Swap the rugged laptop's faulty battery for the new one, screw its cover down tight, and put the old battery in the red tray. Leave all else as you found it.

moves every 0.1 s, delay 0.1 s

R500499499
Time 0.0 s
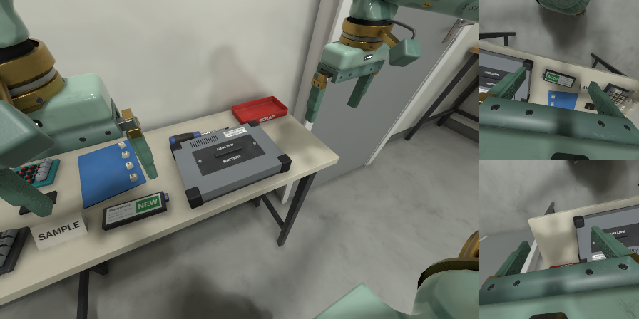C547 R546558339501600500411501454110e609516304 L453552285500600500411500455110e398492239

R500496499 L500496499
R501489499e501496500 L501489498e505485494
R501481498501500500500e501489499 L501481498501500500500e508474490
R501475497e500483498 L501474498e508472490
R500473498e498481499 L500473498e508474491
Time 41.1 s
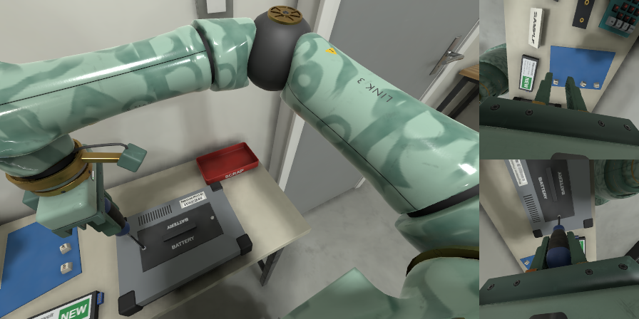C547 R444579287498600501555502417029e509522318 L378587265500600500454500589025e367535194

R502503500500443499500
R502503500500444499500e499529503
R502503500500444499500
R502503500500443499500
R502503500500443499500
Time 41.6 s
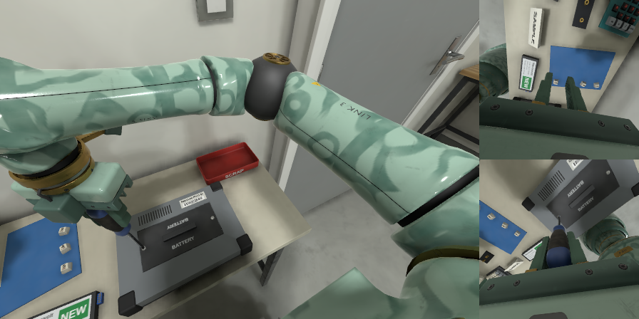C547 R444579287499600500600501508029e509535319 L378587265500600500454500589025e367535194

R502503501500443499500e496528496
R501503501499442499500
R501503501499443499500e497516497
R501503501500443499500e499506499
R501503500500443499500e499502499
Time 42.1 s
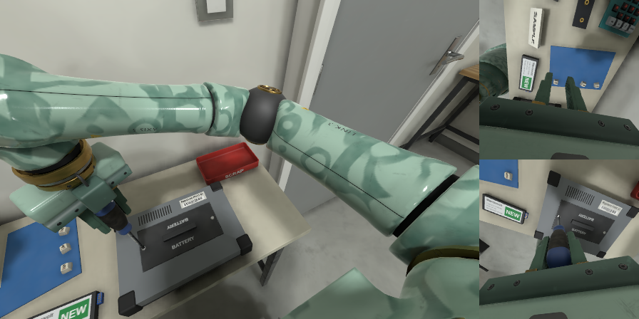C547 R444579288499600499541501591029e507546318 L378587265500600500454500589025e367535194

R500502500500449499500e499499499
R500499500500480499500
R501495500500515499500
R502494499500539500500
R502497498500552500500
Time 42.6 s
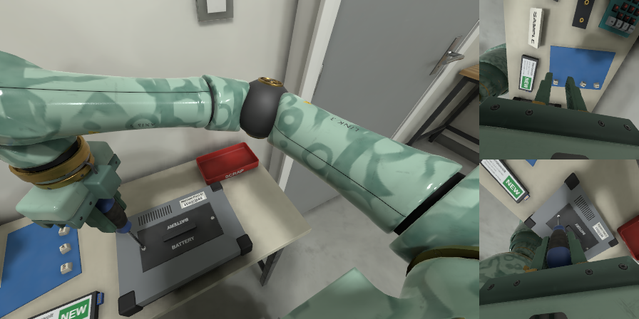C547 R444578288500600499510501600029e507543318 L378587265500600500454500589025e367535194

R501499499499557500500
R500499499499558501500e503478501
R500499499500558501500e502483500
R500499499500558500500
R500499499499558500500
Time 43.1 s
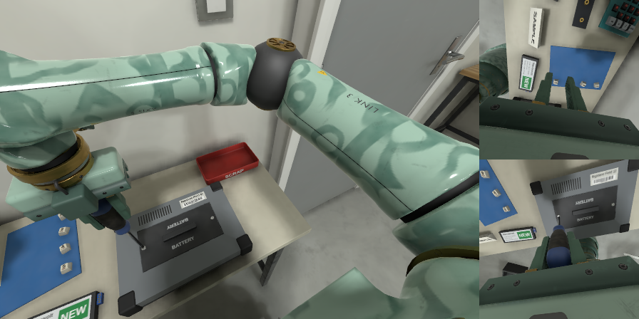C547 R444578287499600500593501537029e509530319 L378587265500600500454500589025e367535194

R499498499500558501500
R499499499500558501500
R500499499500559501500
R500499499499558500500
R499499499499558500500
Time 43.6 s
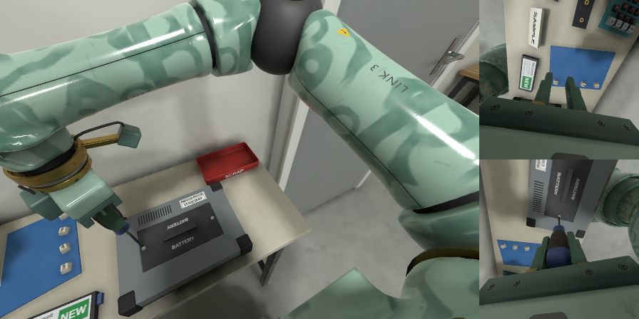C547 R444578287499600501573502432029e510515316 L378587265500600500454500589025e367535194

R499499500500558501500
R499499501500558501500
R500499501499558500500
R500498501499558500500
R500499500500558501500e498484487
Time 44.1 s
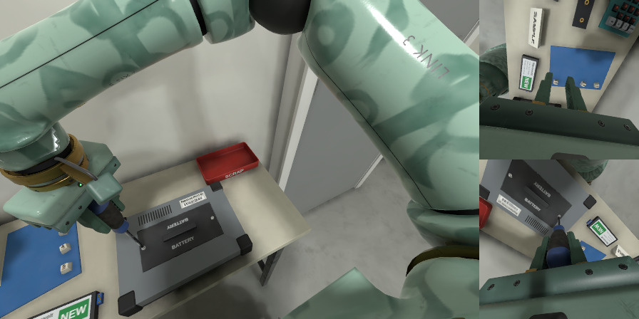C547 R443578287500600501471501404029e509502309 L378587265500600500454500589025e367535194

R500499501500558501500e499494495
R501499501500558501500e500500500
R501500501500554500500e500503502
R501500500500533500500e500504503
R500501499500512500500
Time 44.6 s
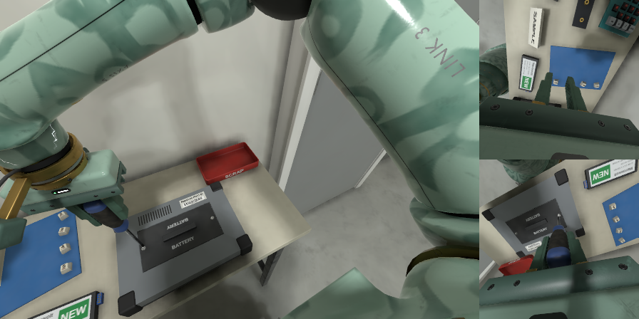C547 R443578288501600501403501476029e509499306 L378587265500600500454500589025e367535194

R501504499
R501505500
R501504501500499500500
hold
hold
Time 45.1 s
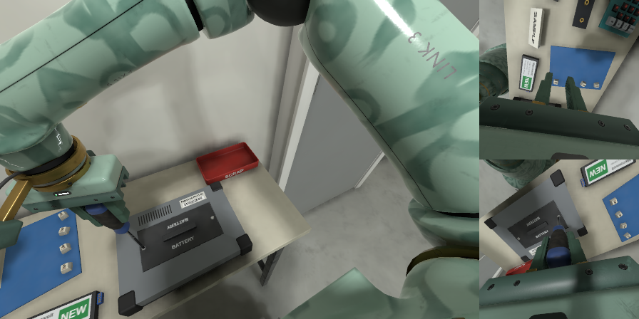C547 R443579288501600500402501481029e509500307 L378587265500600500454500589025e367535194

R500503499501476500500
R499503498501452500500
R500503498500444499500
R500503499500444499500
R501503499500443500500
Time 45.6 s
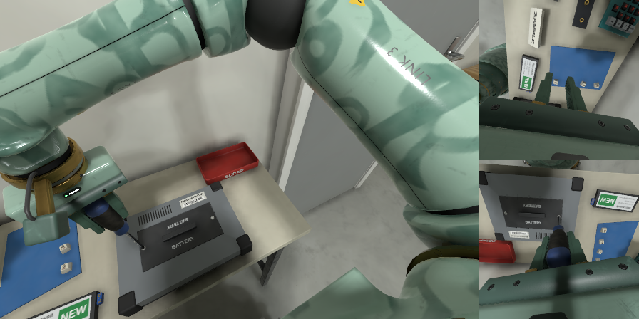C547 R443579287501600502435502424029e509506311 L378587265500600500454500589025e367535194

R501503499500443500500
R501503499500443500500
R501503499500443499500
R502503499500443499500
R502503500499443500500e500532508
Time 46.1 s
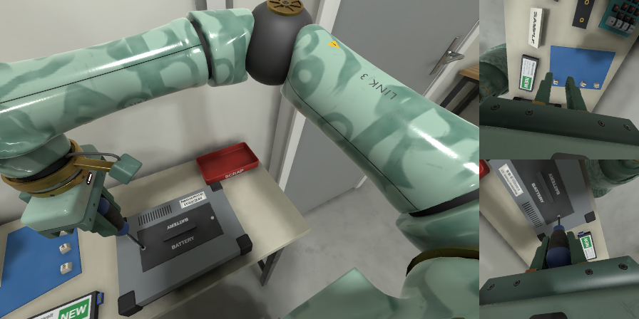C547 R443579286499600502536502407029e509519317 L378587265500600500454500589025e367535194

R502503500499444500500
R502503500499444499500
R501503500500443499500
R502503500500443499500e497529500
R502503500499443499500
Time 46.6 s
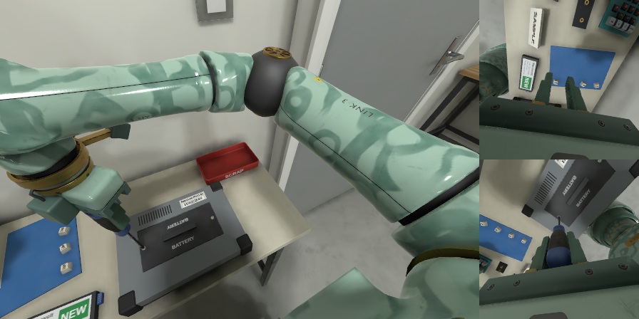C547 R444579287499600501599501487029e509533319 L378587265500600500454500589025e367535194

R502503501499443499500
R501503501499443499500
R501503500500443499500
R501503500500443499500e498512497
R500503501500443499500e499505499
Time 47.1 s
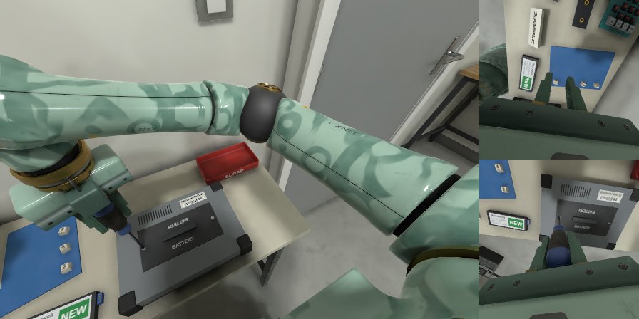C547 R444579287499600500559500581029e507545318 L378587265500600500454500589025e367535194

R500503501499444499500e499502500
R500502501500450499500
R501498500500480499500
R501495499500514500500
R502495499500539500500e503483503
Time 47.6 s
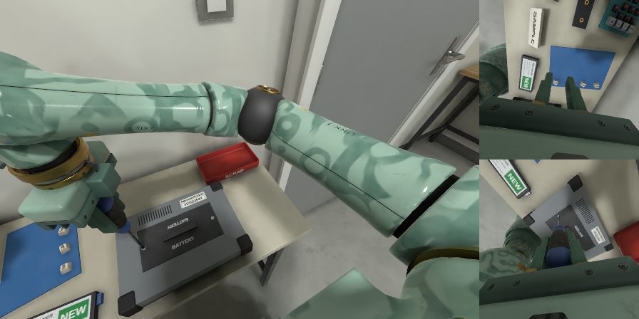C547 R444578288500600499496501600029e506545317 L378587265500600500454500589025e367535194

R502497499500552500500
R501499499499557501500
R500499499499558501500
R500499499500558500500
R500499498500558500500e503477499
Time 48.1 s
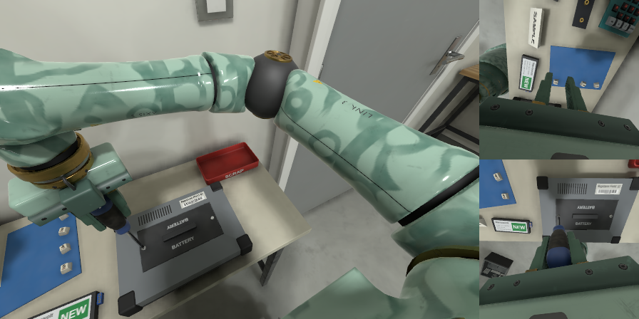C547 R444578287499600499583501556029e509534319 L378587265500600500454500589025e367535194

R500499498500558501500
R500499499500558501500
R500499499499558500500
R499499499499558500500
R499499499500558501500
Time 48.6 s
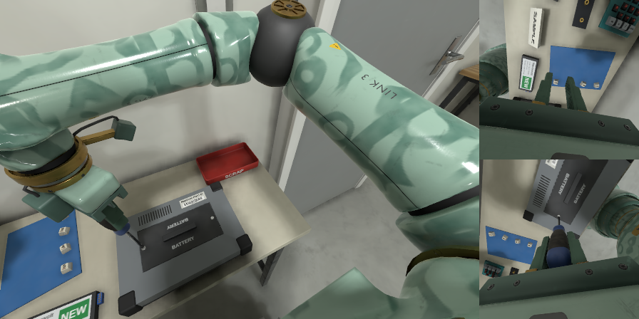C547 R444578287499600500587501450029e510520318 L378587265500600500454500589025e367535194

R499498499500558501500
R499498500499558501500
R499499501500558500500
R500499501500558500500
R500499500500558501500
